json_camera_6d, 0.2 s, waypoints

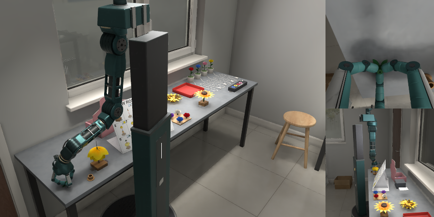R -494 391 1408, -1 89 46, 99 -7 15, 8, tips 0 -13 135, 12 7 135, -10 6 136. Base. Camera 996, 0 -89 -46
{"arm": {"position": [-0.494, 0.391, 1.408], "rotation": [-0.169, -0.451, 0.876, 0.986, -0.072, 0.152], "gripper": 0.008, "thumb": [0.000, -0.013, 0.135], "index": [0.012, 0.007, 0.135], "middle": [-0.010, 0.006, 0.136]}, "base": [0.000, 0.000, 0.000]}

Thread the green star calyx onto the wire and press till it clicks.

{"arm": {"position": [-0.495, 0.386, 1.406], "rotation": [-0.169, -0.451, 0.876, 0.986, -0.072, 0.152], "gripper": 0.000, "thumb": [0.000, -0.007, 0.131], "index": [0.003, 0.002, 0.129], "middle": [-0.001, 0.001, 0.129]}, "base": [0.000, 0.000, 0.000]}
